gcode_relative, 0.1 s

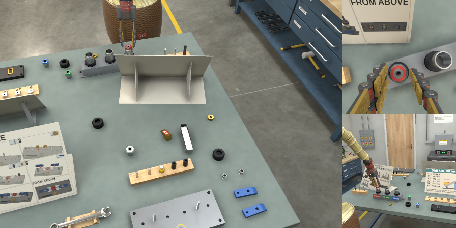R 504 -166 143, 31 -11 -94, -31 -95 1, 42. Base. Camera 1791 -471 1146, -59 26 -76, 36 93 4

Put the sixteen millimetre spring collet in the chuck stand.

G91 G1 X-4.9 Y-14.2 Z10.3 A0.1 B0.1 C-1.7 S56.2
